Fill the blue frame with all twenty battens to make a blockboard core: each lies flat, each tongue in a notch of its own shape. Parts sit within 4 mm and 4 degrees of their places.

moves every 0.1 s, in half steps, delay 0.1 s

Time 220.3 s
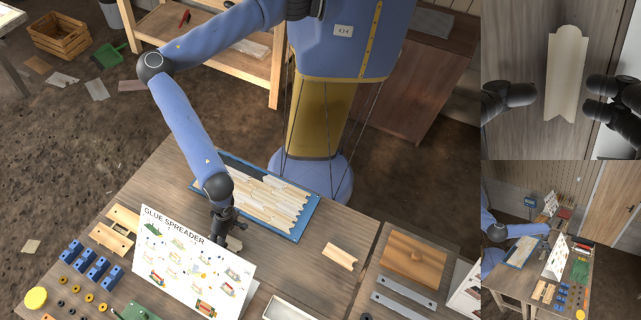C554 R479823396501600500453500412048t500464659i515534660m485535661e429699484

R502496501500502500500
hold
hold
hold
R501504502
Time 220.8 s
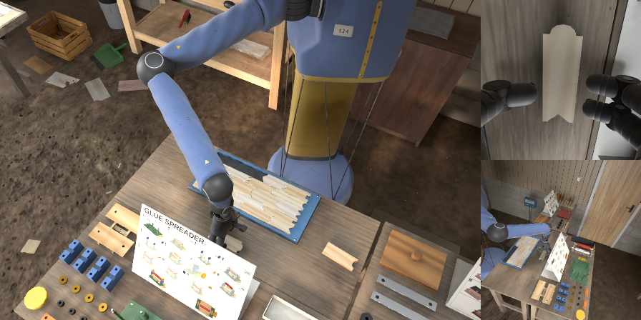C554 R478823395501600500451500413048t500464659i515534660m485535661e429700484

R501514502
R501520502
R502522501
R501520502
R503516503
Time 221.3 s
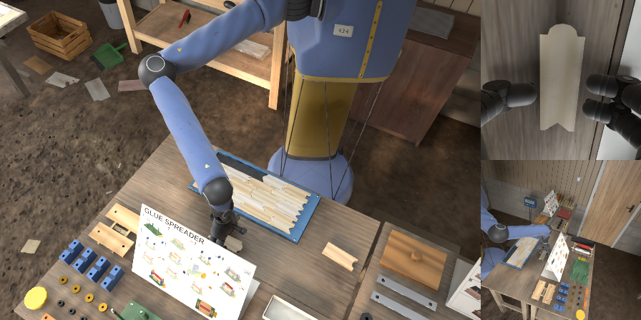C554 R478829395501600500451501413048t500464659i515534660m485535661e430703483

R503508503
R501502502
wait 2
R502496501
hold
Rt500504500i500496500m500496500
Rt500505500i500495500m500495500
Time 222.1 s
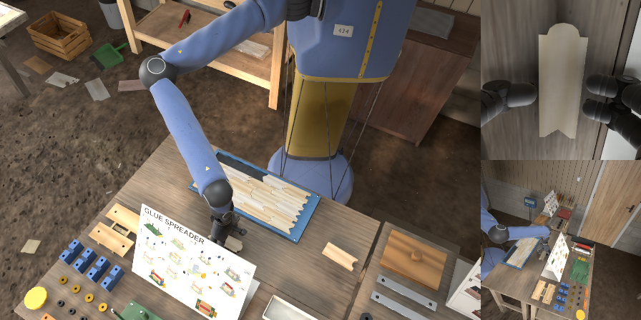C554 R478830395501600500451500413048t500464659i515534660m485535661e430703483

Ri500495500
Rt500506500i500495500m500494500
Ri500495500m500494500
Rt500501499i500499499m500499499
Rt500503497i500497498m500498498
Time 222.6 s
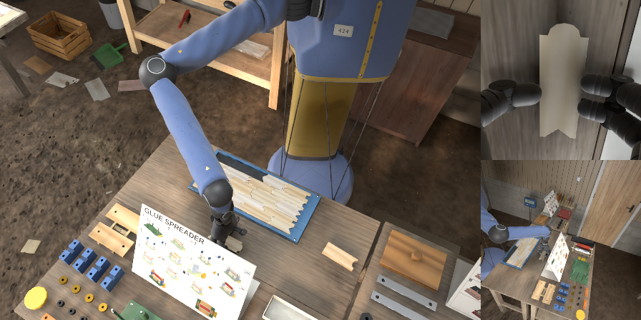C554 R478830395500600500451500413038t500469660i515529661m485529661e430703483

Rt500506496i500496497m500496497
Rt500507497i500495498m500495498
hold
hold
R501492502
R501486502
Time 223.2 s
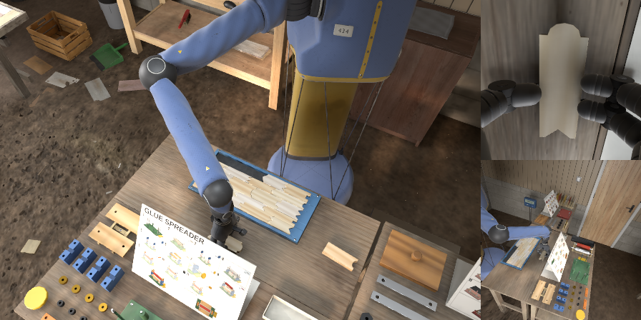C554 R478830395500600500451500413038t500468659i515529660m485529660e430703483

R502478501
R503470503500498500500
R504466507500494500500
R505464512500486500500
R511466528500468500500e492476508
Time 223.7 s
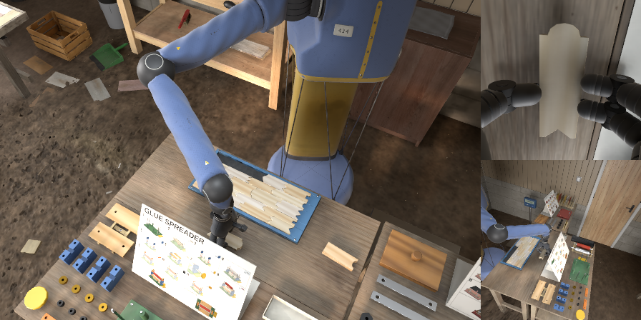C554 R479824396501600500454500411038t500469659i515529660m485529660e429701485

R517470546500448500500e484478521
R520476563500430500500e480486528
R523482575502418501500e479490532
R526488580502412501500e478490534
R526496582502410501500e478494535
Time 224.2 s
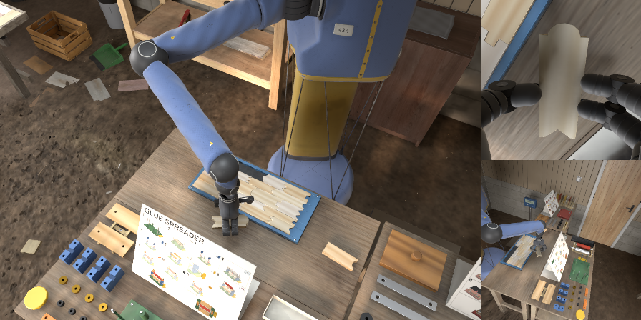C554 R483818411500600500514500401038t500469659i515529660m485529660e423695492

R526498580502410499500e481496532
R526498580502410499500e480496534
R525498577500412500500e483492531
R526498580500410500500
R528498582502408499500
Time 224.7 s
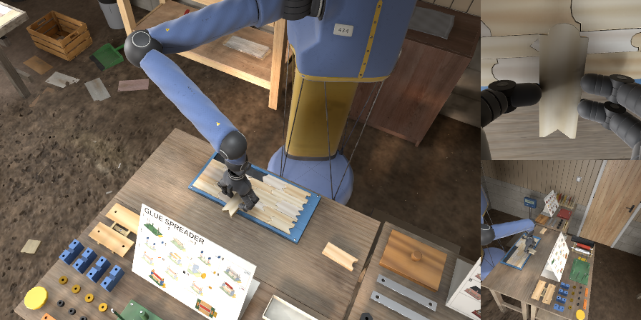C554 R491818435500600499590500456038t500469659i515529660m485529660e417693503

R524498581502410499500
R526500580502410501500e487496525
R526502580502410501500
R527506578502412501500
R525510575500414500500
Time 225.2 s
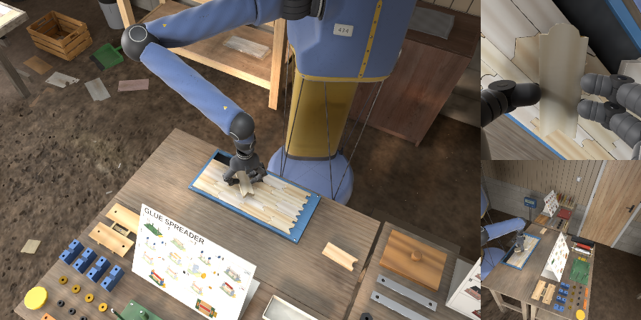C554 R497819455499600500595501532038t500469659i515529660m485529660e414693509

R522510570501420498500e489504526
R519510561502434499500
R515506545502450501500
R512504532500466500500
R509502519501480498500
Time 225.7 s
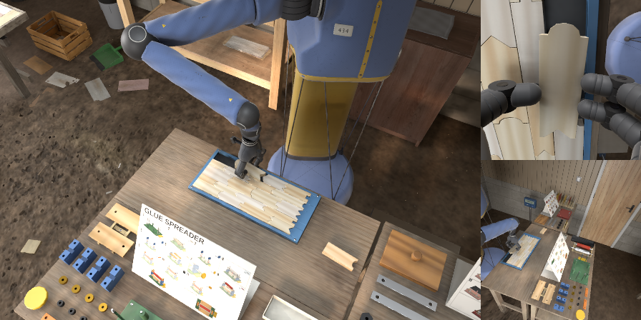C554 R502822472499600500554501584038t500469659i515529660m485529660e412695513

R504498509500490500500
R501496504
hold
hold
R504502501
R504506501
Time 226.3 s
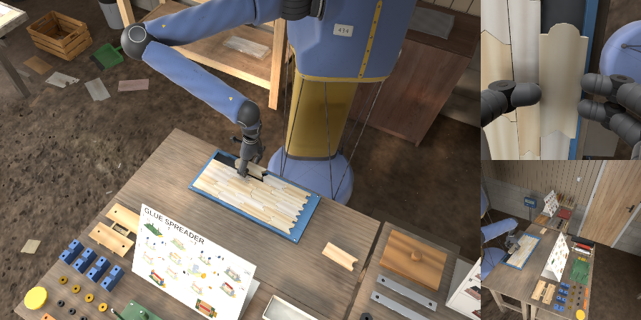C554 R502822473499600500550500587038t500469659i515529660m485529660e412696514

R501510502
R501510502
R500506500
R501502498
R502502499
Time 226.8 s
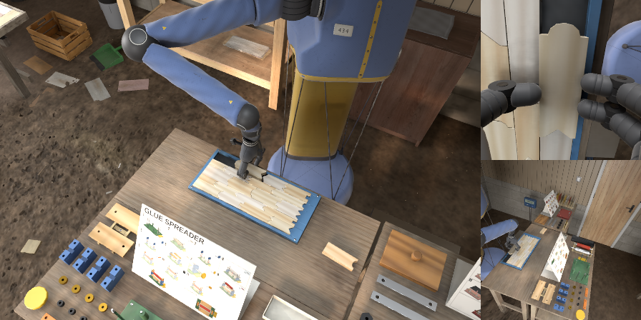C554 R502826473499600500550500586038t500469659i515529660m485529660e413697513

R504504501
R504508501
R504508499
R509504498
R511500497
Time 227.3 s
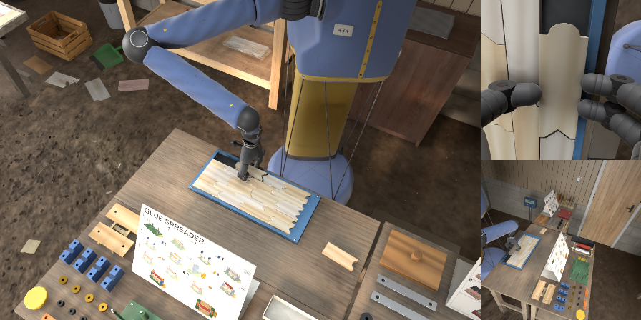C554 R503828472499600500550500587038t500469659i515529660m485529660e413698511

R511498499
R508496500
hold
hold
R502498501
hold
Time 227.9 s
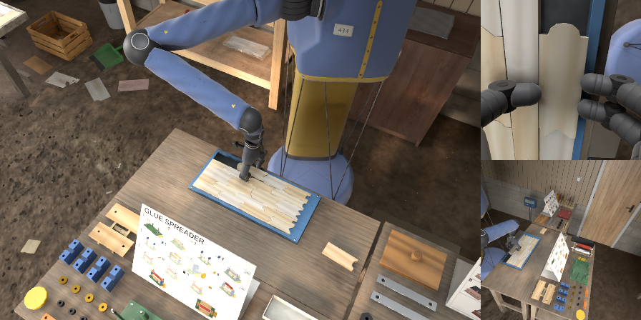C554 R504828471499600500550500586038t500469659i515529660m485529660e414698510

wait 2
Rt500504498i500497499m500498499
Rt500501500i500499500m500499500
Rt500498500i500502500m500502500
Rt500497500i500503500m500503500
Rt500495500i500505500m500505500
Rt500497500
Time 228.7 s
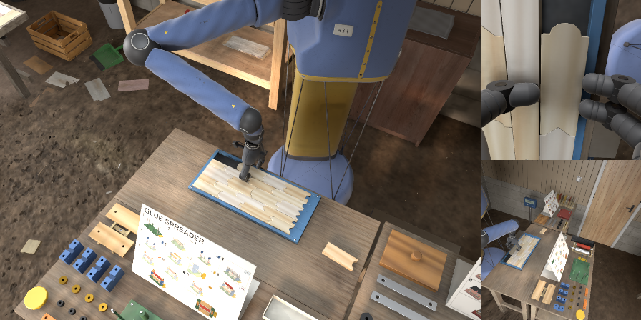C554 R504828471499600500550500586044t500466659i515532660m485532660e414698510

hold
hold
R501492502
R501484502
R506474500
R510464492e501480496
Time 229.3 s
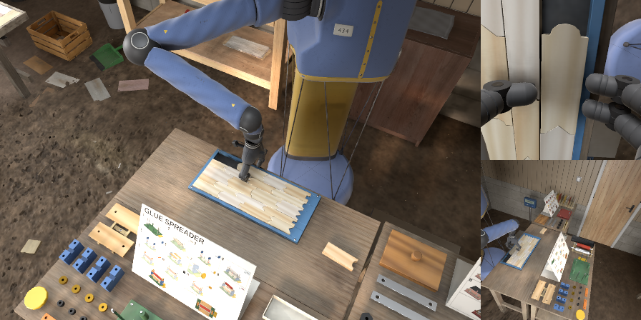C554 R504827471499600500550501586047t500464659i515534660m485534660e414698510

R523464477
R544472454502502501500
R564480430
R578490411500502500500
R586496403e573496389
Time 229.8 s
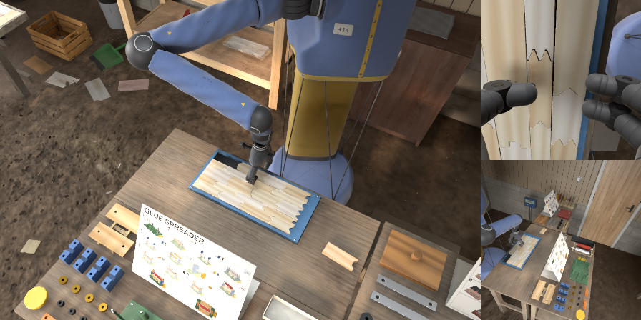C554 R515819458500600500551500586047t500464659i515534660m485534660e425695490

R589496400500502500500
R592496398498504501500
R589498400498504501500
R589498400e587506416
R590496398498502499500e589504423
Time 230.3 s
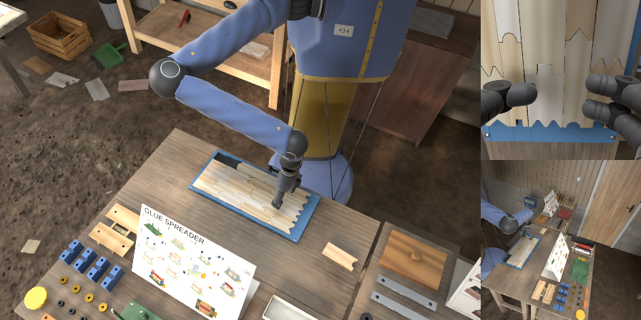C554 R540819430499600501554500584047t500464659i515534660m485534660e450695461

R589498400498504499500e590504429
R589502400e592506434
R589504400498502499500e595510439
R589504400e601510442
R580508410498502499500
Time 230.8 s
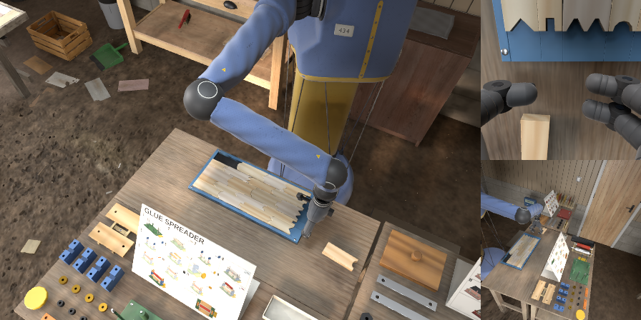C554 R565820401499600502556499583047t500464659i515534660m485534660e478696442

R571508420496502499500
R557506435496502501500
R544504452
R529500470
R514500485
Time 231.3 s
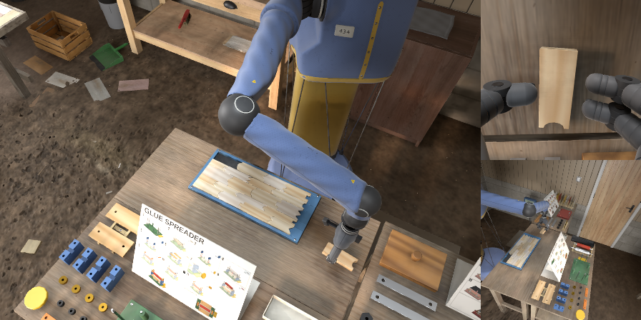C554 R580822383499600501557499582047t500464659i515534660m485534660e495698434

R505498495498502499500
hold
R501498502498500499500
R501498502
hold
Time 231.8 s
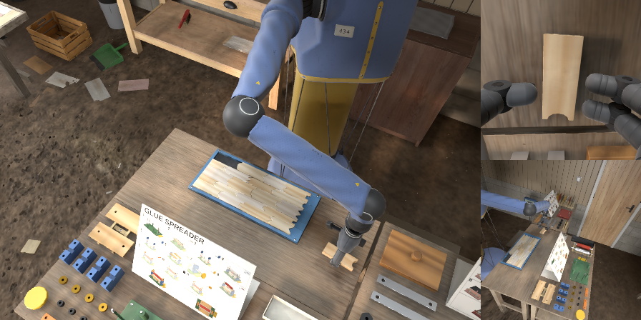C554 R582823381499600500558500582047t500464659i515534660m485534660e497699434

R502500501
R502508501
R503516503
R503522503
R504524501
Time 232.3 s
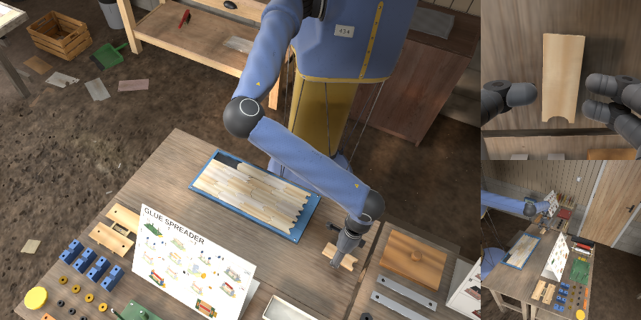C554 R582825380500600500557500582047t500464659i515534660m485534660e497700434

R502520501
R501512502
R501504502
R501500502
hold
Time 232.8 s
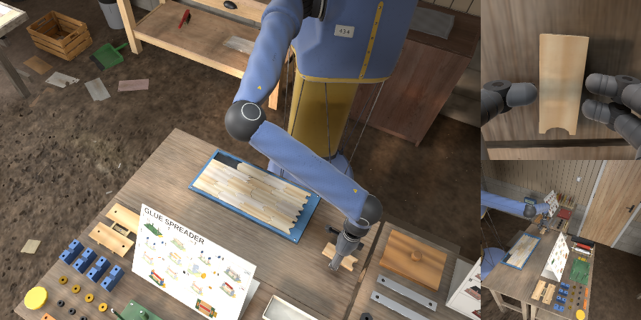C554 R582830380500600500557500582047t500464659i515534660m485534660e498704434

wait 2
Rt500504500i500495500m500495500
hold
Ri500495500m500495500
Rt500506500i500495500m500495500
Ri500495500m500495500
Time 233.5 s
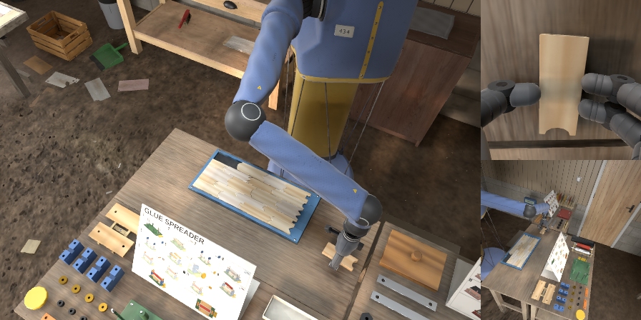C554 R582830380500600500557500582038t500468659i515529660m485529660e498704434

Rt500501499i500499500m500499500
Rt500503497i500497498m500497498
Rt500506496i500495497m500495497
hold
Rt500508497i500494498m500494498
R501494502
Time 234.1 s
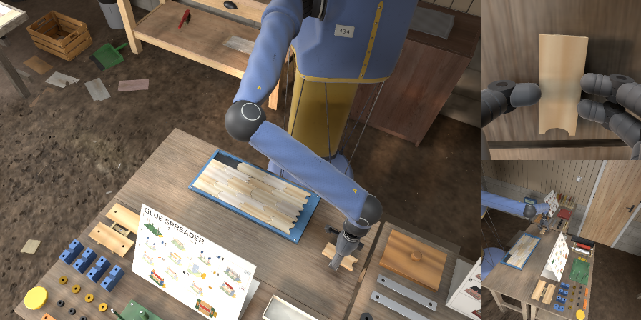C554 R582830380500600500557500582038t500468659i515529660m485529660e498704434

R501490502e505490497
R502482501e502488499
R504474501
R498470506
R494466509
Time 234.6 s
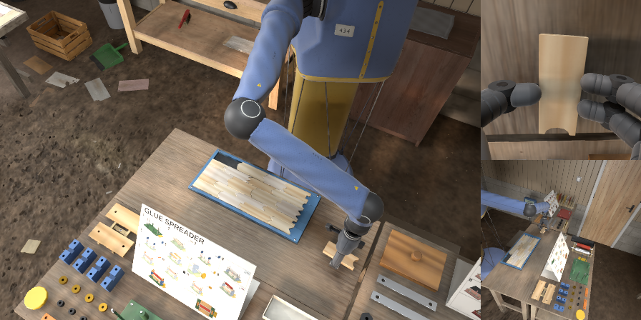C554 R583826381500600500557500582038t500468659i515529660m485529660e498701434

R482466522
R461468543
R442474563
R425480577500498500500
R416488587e404490549
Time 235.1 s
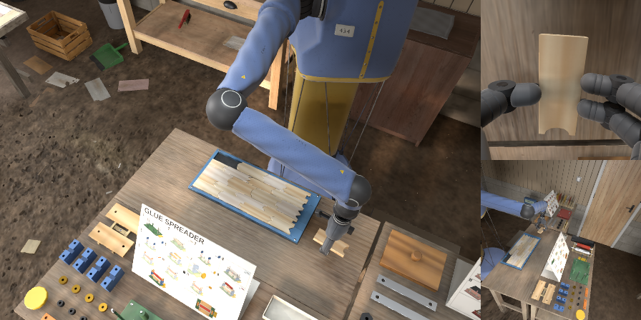C554 R569818394500600499557501582038t500468659i515529660m485529660e479696441

R414494589502498501500e407490552
R415498591
R415500591504498501500
R413496590
R413498590502498501500e409498577
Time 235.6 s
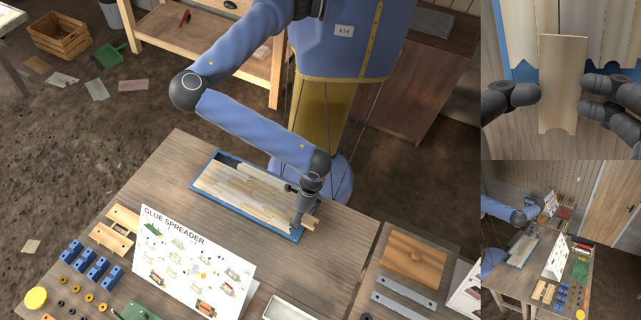C554 R545818419499600499556501583038t500468659i515529660m485529660e453694458

R415498591502496501500e412494580
R415498591e414498587
R415500591502498501500e417500593
R417494585
R416500589502498501500
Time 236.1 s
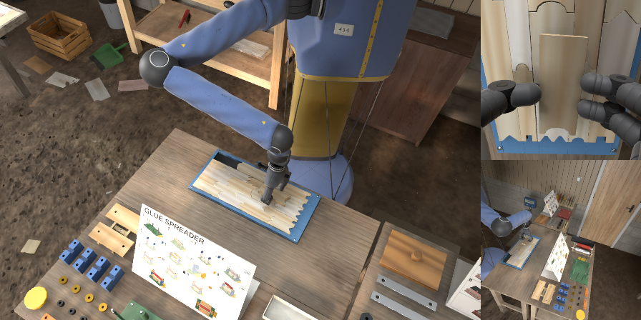C554 R523818441500600499554501584038t500468659i515529660m485529660e433693478

R413496590
R415498591502498501500
R416502589
R416506589502498501500e443498636
R418508588e452498638
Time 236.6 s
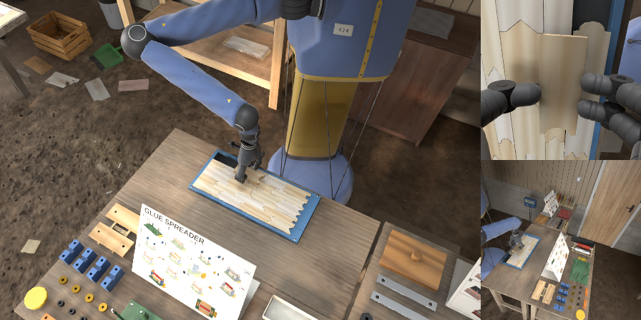C554 R496819468500600500552500586038t500468659i515529660m485529660e410693519

R424508581500498500500e462502639
R431510572
R445510560499498502500
R459506545501498502500
R476502527
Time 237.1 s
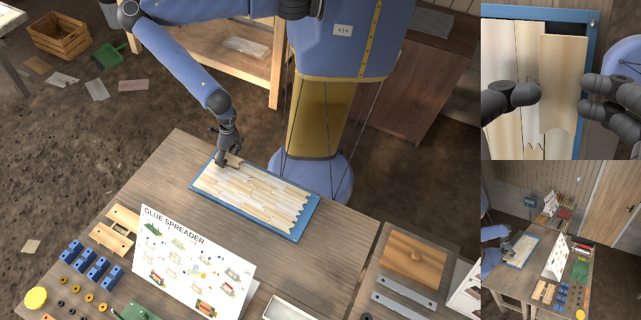C554 R478822487500600500550500587038t500468659i515529660m485529660e403694550

R490500514
R497498505
hold
hold
hold
R503500503
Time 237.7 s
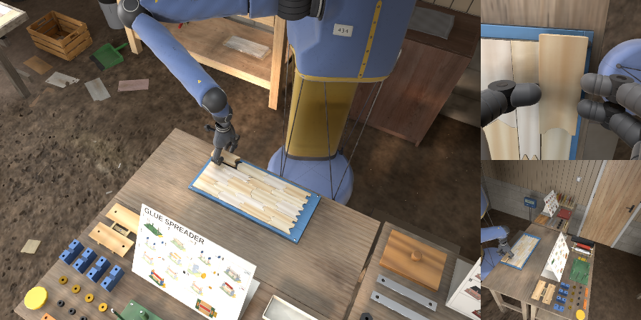C554 R476822488499600500550500586038t500468659i515529660m485529660e402694553

R503504505
R501508502
R502510501
R504504499
R507498496
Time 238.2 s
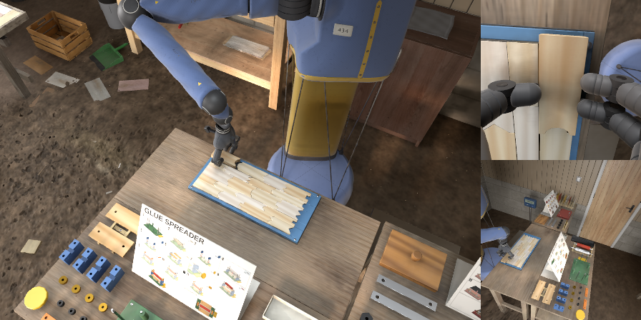C554 R476825488499600501550500586038t500468659i515529660m485529660e403694552

R510496494
R512496493
hold
R504498499
R502500501
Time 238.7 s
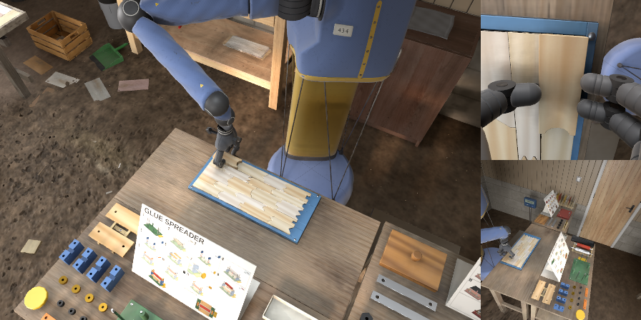C554 R478825487499600500550500586038t500468659i515529660m485529660e403694549

R501502502
R501504502
R501506502
R503508503
R503508503
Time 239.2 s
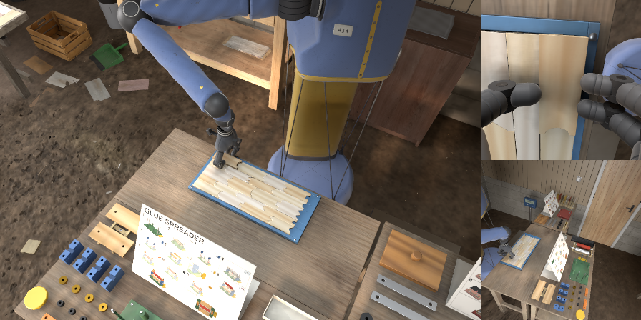C554 R478827487499600500550500587038t500468659i515529660m485529660e403695548

hold
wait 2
Rt500504499i500497499m500497499
Rt500499500i500499500m500499500
Rt500498500i500502500m500502500
Rt500497500i500503500m500503500
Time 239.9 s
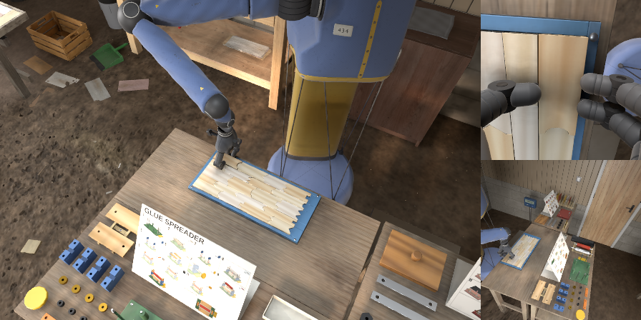C554 R478828487499600500550500586039t500468659i515529660m485529660e403695548

Rt500497500i500505500m500505500
hold
Ri500502500m500502500
hold
R502488501
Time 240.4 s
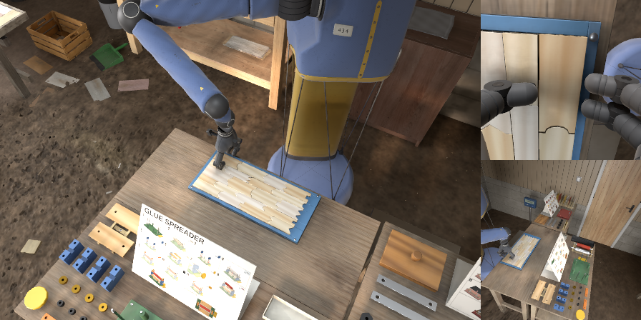C554 R478828487499600500550500586046t500465659i515533660m485533660e403695548

R502470501t500501500
R501444498
R498416493
R488394474
R478384451
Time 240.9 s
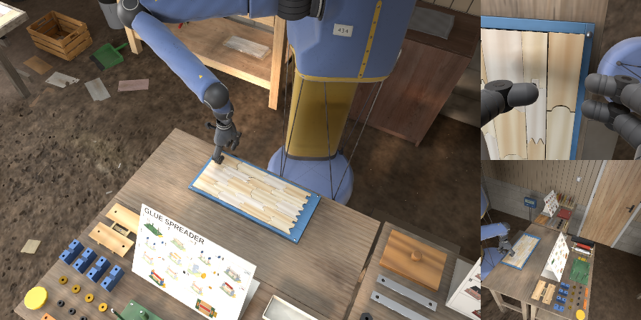C554 R476810484500600500550501586045t500465659i515533660m485533660e402692554

R476402450
R487446472
R497474489
R500482494
R499482496e498492501
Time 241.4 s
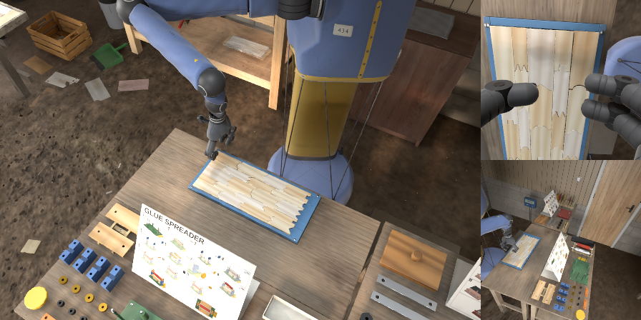C554 R472795476500600500550500586045t500466659i515533660m485533660e402690553

R499480496e498492506
R500480494e498496506
R500482494e498498506
R499482496e498496508
R499482496e498492508
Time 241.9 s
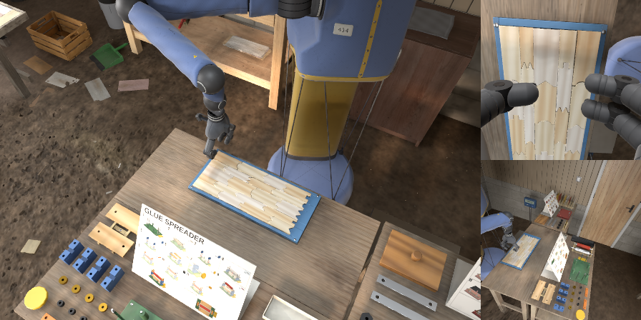C554 R471791474500600500550500586045t500466659i515533660m485533660e402688553

R499482496e500488506
R500482494e501486504
R500482494e501486504
R499480496e500488506
R501478498e500486506
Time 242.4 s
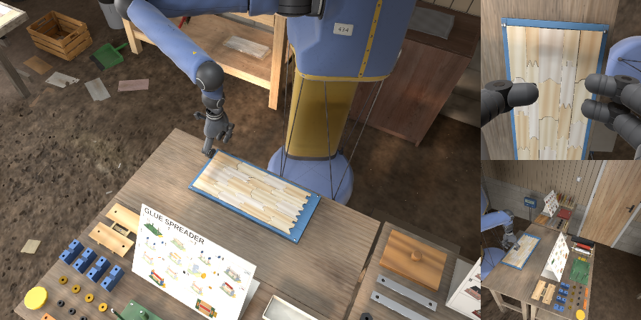C554 R471787472500600500550500586045t500466659i515533660m485533660e403684552

R501476498e498484508
R501476498e501484502
R501480498e501484502
R502488501
hold
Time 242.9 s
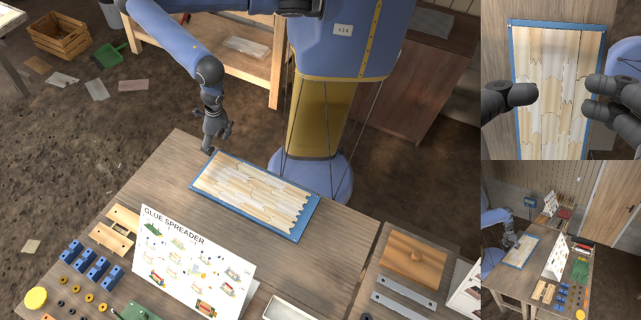C554 R470782472499600500550500586045t500466659i515533660m485533660e403679552

hold
hold
hold
hold
hold
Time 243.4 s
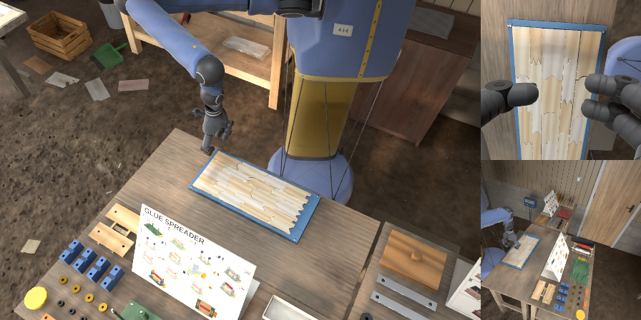C554 R470782472499600500550500586045t500466659i515533660m485533660e403679551

hold
hold
hold
hold
hold
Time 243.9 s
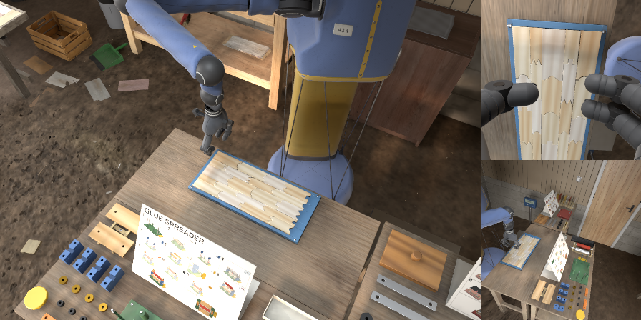C554 R470782472499600500550500586045t500466659i515533660m485533660e403679551

done
